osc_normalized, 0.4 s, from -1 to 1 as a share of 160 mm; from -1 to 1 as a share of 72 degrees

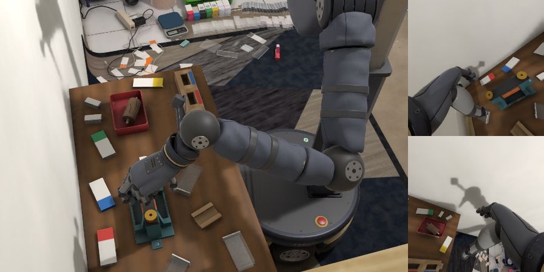R 542 6 404, 0 0 -100, 100 0 0, 96, tips 15 -12 123, 21 106 124, 4 106 125, -13 107 122, -28 104 102. L 471 487 199, 0 0 -100, -97 -23 0, 75, tips 15 -2 125, 24 -91 126, 6 -91 125, -10 -41 64, -21 -39 58. Camera 360 993 1029, 0 -62 -79, -100 1 -1

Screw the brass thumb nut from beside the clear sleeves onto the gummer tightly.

[0.000, -0.001, 0.000, 0.000, 0.000, 0.000, -1.00, 0.000, 0.000, 0.000, 0.000, 0.000, 0.000, 0.000, 0.000, 0.000, 0.000, 0.000, 0.000, 0.000, 0.000, 0.000, -0.040, -0.031, 0.097, 0.000, -0.006, 0.227, -0.56, 0.000, 0.000, 0.000, 0.000, 0.000, 0.000, 0.000, 0.000, 0.000, 0.000, 0.006, 0.010, 0.000, 0.000, 0.000]
